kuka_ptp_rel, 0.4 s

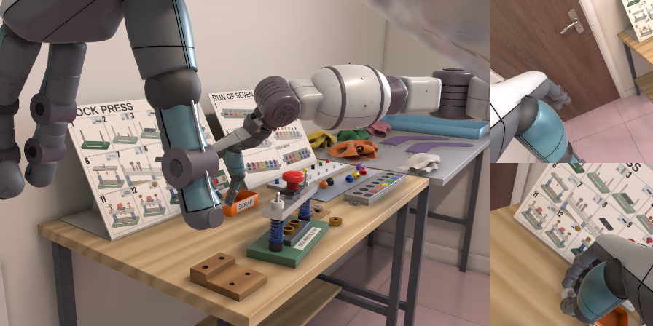R joints 127 47 -92 95 61 -64 55, 892 -211 64, 0 0 -100, 100 1 0, 14, tips 22 41 153, 34 75 155, 9 75 155. L joints 133 85 -64 123 86 -88 37, 599 428 307, 0 0 -100, -100 0 0, 119, tips 22 14 152, 30 -130 154, 6 -130 154. Torso joints 269. Base. Camera 396 625 387, 45 -86 -24, -88 -47 2

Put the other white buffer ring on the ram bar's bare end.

R: PTP_REL {A1 4.90, A2 5.11, A3 2.29, A4 8.03, A5 3.61, A6 -6.35, A7 0.71}
R: GRIP(0.1)
L: PTP_REL {A1 -0.05, A2 -0.01, A3 -0.05, A4 0.01, A5 -0.05, A6 0.05, A7 0.02}
